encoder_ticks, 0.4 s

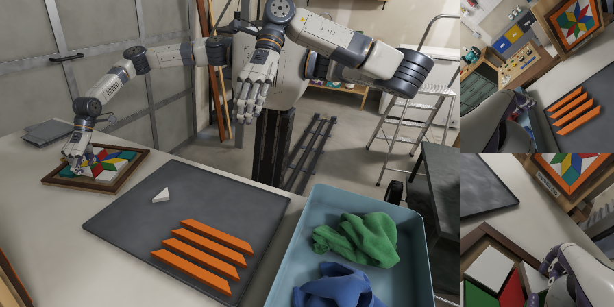R joints 70 67 -88 77 93 -35 -11, 612 -455 42, 1 0 -100, 96 28 1, 20, tips 17 23 107, 17 71 108, 7 45 63, -10 43 56, -22 41 51. L joints 101 38 -73 112 72 -98 70, 525 113 359, 0 0 -100, -100 0 0, 96, tips 15 12 123, 21 -106 124, 4 -106 125, -13 -107 122, -28 -104 102. Torso joints 686. Base. Camera 1102 347 608, -77 -37 -52, -45 89 3
2842,2813,1050,2919,3104,1646,1927,20,17,23,107,17,71,108,7,45,63,-10,43,56,-22,41,51,3203,2482,1218,3326,2865,934,2844,96,15,12,123,21,-106,124,4,-106,125,-13,-107,122,-28,-104,102,686,0,0,2048

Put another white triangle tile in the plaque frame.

2830,2806,1060,2899,3139,1644,1884,5,17,28,105,18,65,106,7,45,63,-10,42,57,-21,41,51,3203,2481,1217,3325,2865,934,2844,96,15,12,123,21,-106,124,4,-106,125,-13,-107,122,-28,-104,102,686,0,0,2048
